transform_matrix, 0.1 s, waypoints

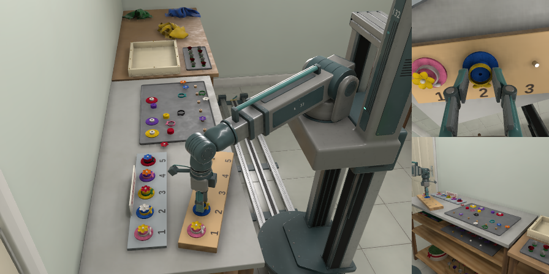R 514 227 61, 0 0 -100, -37 -93 0, 35. Base. Camera 602 1054 944, -10 -80 -59, -99 13 0
matrix: 0.931 -0.365 -0.004 0.514 -0.365 -0.931 0.002 0.227 -0.004 0.000 -1.000 0.061; gripper: 0.035
base: 0.000 0.000 0.000

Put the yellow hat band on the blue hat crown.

matrix: 0.933 -0.361 0.004 0.514 -0.361 -0.933 0.000 0.227 0.004 -0.002 -1.000 0.048; gripper: 0.001
